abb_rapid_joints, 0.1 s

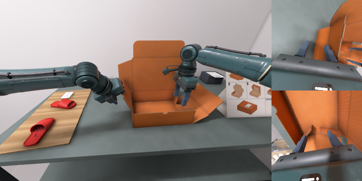R joints 107 36 -96 80 103 -97 -52, 528 -203 85, 0 -1 -100, 100 9 -1, 70. L joints 109 43 -98 115 76 -59 93, 506 79 91, 54 -34 -77, 9 -88 46, 53. Torso joints 245. Base. Head 1 30. Camera 118 4 358, 87 2 -49, 2 -100 0
T_ROB_R: MoveAbsJ [107.0,35.7,-96.2,79.5,102.6,-96.9,-51.6], vmax, fine, tool0;
T_ROB_R: g_MoveTo 69.8;
T_ROB_L: MoveAbsJ [108.6,43.0,-98.4,115.1,76.1,-58.6,92.9], vmax, fine, tool0;
T_ROB_L: g_MoveTo 52.7;
Set_torso [244.7];
Set_base [0.0,0.0,0.0];
Set_head [1.1,29.8];

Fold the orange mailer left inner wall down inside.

T_ROB_R: MoveAbsJ [106.2,35.8,-96.5,79.4,102.6,-96.4,-51.9], vmax, fine, tool0;
T_ROB_R: g_MoveTo 70.2;
T_ROB_L: MoveAbsJ [111.7,31.9,-100.2,109.6,76.9,-67.6,93.1], vmax, fine, tool0;
T_ROB_L: g_MoveTo 55.0;
Set_torso [243.1];
Set_base [0.0,-0.1,0.0];
